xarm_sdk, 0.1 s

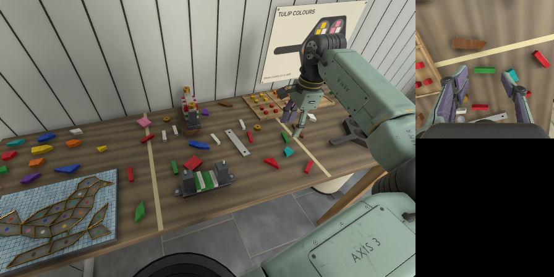R 608 -440 66, 0 1 -100, -97 23 0, 62. Base. Camera 234 -24 486, 67 -21 -71, -30 -95 0
arm.set_servo_cartesian([608.2, -439.6, 65.7, 179.8, 0.4, -103.5])
arm.set_gripper_position(439)
base.move(0.0, 0.0, 0.0)

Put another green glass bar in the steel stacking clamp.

arm.set_servo_cartesian([609.3, -439.9, 65.5, 180.0, 0.0, -103.5])
base.move(-0.2, -0.1, 0.0)
